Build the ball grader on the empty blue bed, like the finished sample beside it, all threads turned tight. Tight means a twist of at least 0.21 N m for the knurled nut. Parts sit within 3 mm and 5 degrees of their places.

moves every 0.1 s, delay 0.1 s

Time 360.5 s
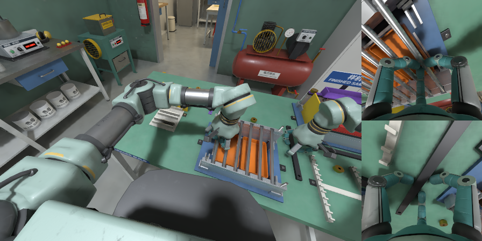C548 R623633325500600500407500536037t500473632i523513633m477513632e638559257 L539617327504599510407500537008t500515631i507492630m492492630e468567333

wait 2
R499499499500499500500
R499500499t500505500i496498500m503498500 L499500499
Rt500513500i489494500m510494500 Lt500492495i494507493m506507493
R499500499499500499500m510494500 Lt500500499i503501499m497502499
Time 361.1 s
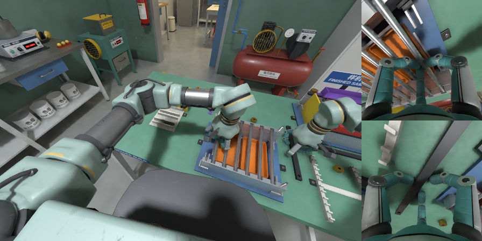C548 R622634325500600500406500535032t500476633i521512633m479513632e638559258 L539617327504599510407499537008t500515631i507492630m492492630e469567333

Rt500499499i499500498m500499499 Lt500506502i510497503m490498503
Rt500502495i495495493m504496494 Lt500507502i511497503m489497503
R499499499500500500500t500508492i489491488m511491489 Lt500506502i511497504m489497504
Rt500512492i487490489m514491489 Lt500502501i505499502m495498502
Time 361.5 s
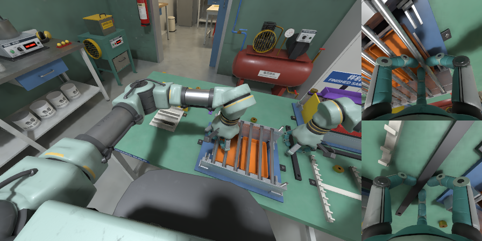C548 R622634325501600499406501535022t500479631i515510630m485510630e637559258 L539618327503599510407499537023t500520632i516490632m484490632e469567333

Ri491491493m510492492 Li501500500m499500500
R498495499t500516491i492489495m508490494 L498496499t500497499
R496482500500498500500i495489496m504490496 L497484500t500495498i496502498m504502498
R493464502501495500500t500517490m504489496 L492470500t500494497i494504496m507503496
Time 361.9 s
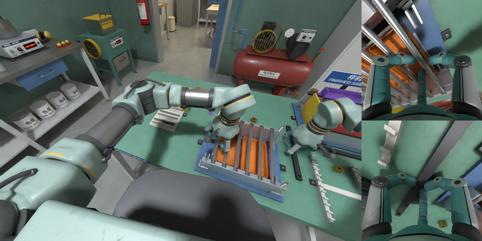C548 R622634325500600499406500535014t500479632i508509628m492509628e637559258 L539617327503599510407499537026t500520632i518489632m481490632e468566334

R483443506501486500500t500517489i496488494 L472462502t500501500i499501500m501500500
R473428508500478500500 L448464504t500502501
R463420511500470500500t500516489i497487494m503488494 L427476506t500503502
R456420514500464500500 L420490507i501499501
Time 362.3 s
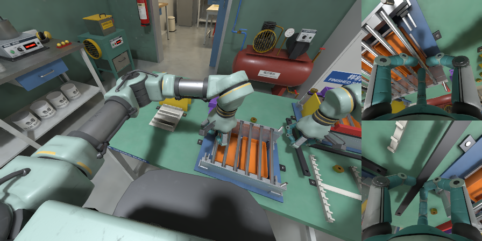C548 R616616327500600500402500519013t500479633i508509629m493509629e636549261 L529607328504599511407499537021t500519632i516491632m484490632e455559337

R448440517500456500500i498487494m501488495 L432504505
R440463520500448500500e475472540 L452512503
R434484522500442500500t500515491i492491491m507491492 L475511501
R432494523500440500500 L489506500
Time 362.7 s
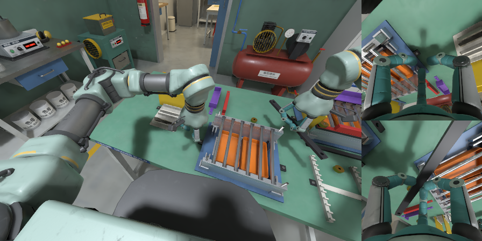C548 R603598332500600500403500476013t500479633i508509629m492509629e633541268 L510607330504599510407500537023t500520633i517490632m483490632e440560337

R432498522500440500500
R435499521500444500500
R448505516500456500500
R464511511501470500500
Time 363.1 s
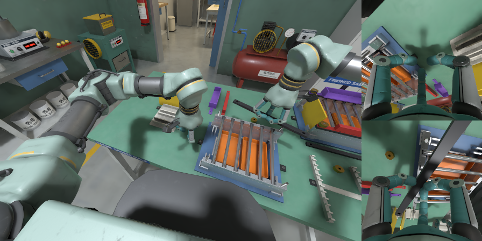C548 R580597340500600500440500420013t500480633i507509629m493509628e621536283 L507609330504599510407500537023t500520633i517490632m483490632e437561336

R481511505501484500500t500514491i494491492m506491493
hold
hold
hold
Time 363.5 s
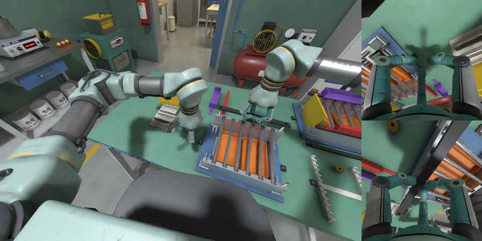C548 R571601343500600500464500407013t500480633i507509629m493509628e616537289 L507609330504599510407499537023t500520633i517490632m483490632e437561336

R500498499500500500500
hold
hold
hold
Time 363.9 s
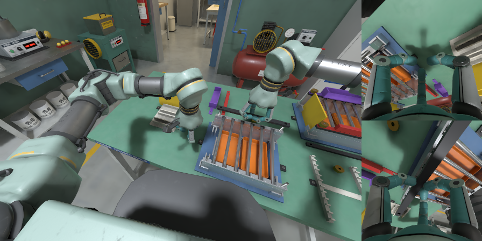C548 R572601343500600500464500407013t500480633i507509629m493509628e616537289 L507609330504599510407499537023t500520633i517490632m483490632e437561336

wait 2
R499500499499500499500
R499503499
R499505499498500499500
R499506498
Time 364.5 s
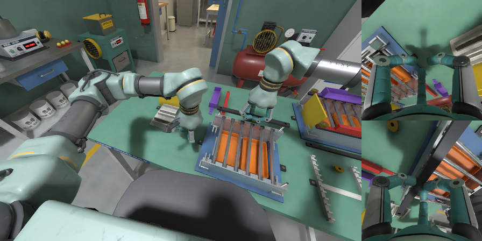C548 R572602343501600499464499407013t500480633i507509629m493509628e616538289 L507609330504599510407499537023t500520633i517490632m483490632e437561336

R499505498
R499506498
R499506499
R500506499
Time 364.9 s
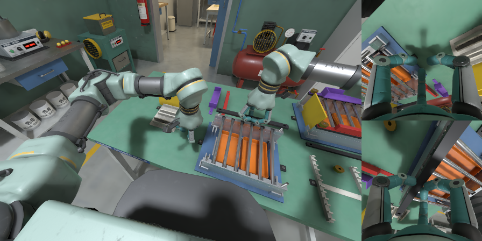C548 R572604343501600498464498407013t500480633i507509629m493509628e616539290 L507609330504599510407499537023t500520633i517490632m483490632e437561336

R500505499
R500505499
R499505499
R499506499
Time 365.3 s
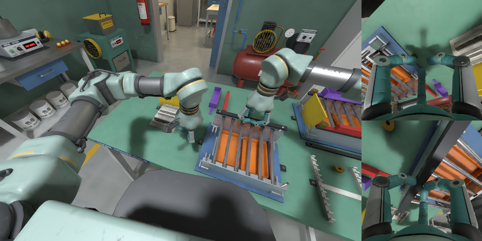C548 R572607343501600498464498407013t500480633i507509629m493509628e616540290 L507609330504599510407499537023t500520633i517490632m483490632e437561336

R499506499
R499506499
R499505499
R499505499
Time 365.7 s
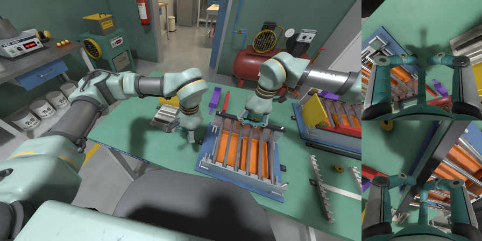C548 R572609343501600498464498407013t500480633i507509629m493509628e616542290 L507609330504599510407499537023t500520633i517490632m483490632e437561336

hold
hold
hold
Rt500511493i495494494m505494495
